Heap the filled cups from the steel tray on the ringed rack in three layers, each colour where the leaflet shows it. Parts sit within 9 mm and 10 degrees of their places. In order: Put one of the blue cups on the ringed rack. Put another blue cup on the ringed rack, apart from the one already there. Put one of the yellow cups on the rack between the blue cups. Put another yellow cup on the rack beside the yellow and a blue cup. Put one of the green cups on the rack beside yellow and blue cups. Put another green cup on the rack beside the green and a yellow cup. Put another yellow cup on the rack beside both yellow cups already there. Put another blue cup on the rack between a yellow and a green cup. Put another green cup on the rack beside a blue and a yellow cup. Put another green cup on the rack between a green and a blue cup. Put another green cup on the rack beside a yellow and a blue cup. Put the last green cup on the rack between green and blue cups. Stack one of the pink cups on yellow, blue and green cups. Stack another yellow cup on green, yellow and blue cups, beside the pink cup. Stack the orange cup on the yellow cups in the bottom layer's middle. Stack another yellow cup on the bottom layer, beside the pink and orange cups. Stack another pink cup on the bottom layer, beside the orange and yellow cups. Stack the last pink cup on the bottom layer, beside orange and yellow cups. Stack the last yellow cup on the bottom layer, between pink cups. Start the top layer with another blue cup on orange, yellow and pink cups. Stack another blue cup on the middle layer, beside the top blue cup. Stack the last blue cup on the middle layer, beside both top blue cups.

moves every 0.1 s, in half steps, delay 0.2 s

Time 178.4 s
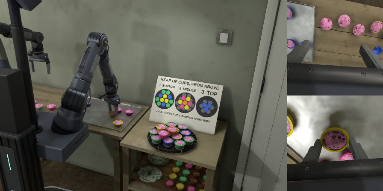C523 R454706662506600506431500573059e439578621 L334650690500600500405500530110e298564626

R570452439500522500500
R582468428500528500500
R586480426500530500500
R588488423500532500500
R587490425500536500500
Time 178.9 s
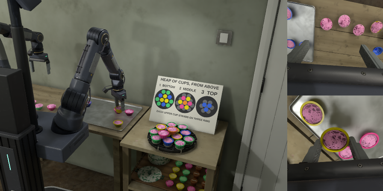C523 R470693648507600505447500585059e445570604 L334650690500600500405500530110e298564626

R586490426500538500500
R587492425498538499500
R583492426498538499500
R583492426498538499500
R584490428500538500500
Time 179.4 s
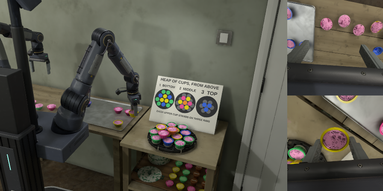C523 R493691629508600502477500597059e452571596 L334650690500600500405500530110e298564626

R586490426500538500500
R584490425500538500500
R584490425500536500500
R588490423500536497500
R586492426500534497500
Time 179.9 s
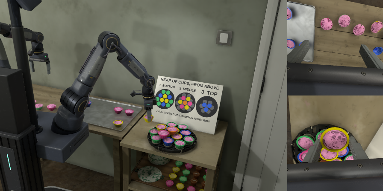C523 R514689611508600499509500600059e458573593 L334650690500600500405500530110e298564626

R584494425500530500500
R583498426500526500500
R575502433498522499500
R563508443498516499500
R545516460501510498500
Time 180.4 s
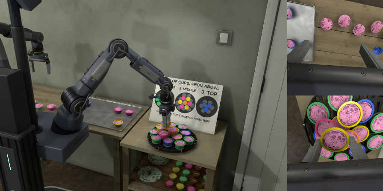C523 R539688590508600497540500592059e473584592 L334650690500600500405500530110e298564626

R528520474501506498500
R512512486
hold
hold
R498496499
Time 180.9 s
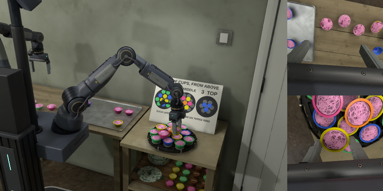C523 R548692582507600496546500589059e479590591 L334650690500600500405500530110e298564626

R498500499
R497518500
R496536499
R496538499
R497530500
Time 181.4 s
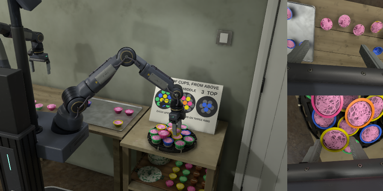C523 R548694582508600496546500589059e479591591 L334650690500600500405500530110e298564626

R497518500
R498512499500500500509
hold
hold
hold
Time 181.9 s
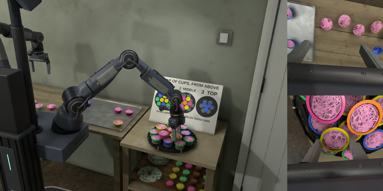C523 R548701582508600496546500589059e482594592 L334650690500600500405500530110e298564626

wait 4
R496496499
hold
hold
hold
R498482499
